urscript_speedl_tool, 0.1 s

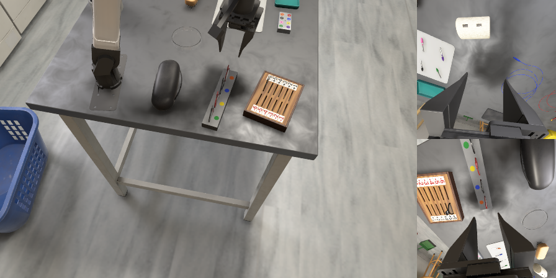R 68 509 540, -2 100 0, -95 -2 32, 45. L 97 509 1118, -1 100 -7, -2 7 100, 75. Camera 620, 3 87 49, 100 -3 0

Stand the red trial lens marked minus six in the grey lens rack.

speedl(in_tool([-0.005, -0.009, -0.047, 0.04, -0.02, 0.00]), a=5) # right
rq_move(102) # right
speedl(in_tool([0.000, 0.000, 0.000, 0.00, 0.00, 0.00]), a=5) # left
rq_move(0) # left
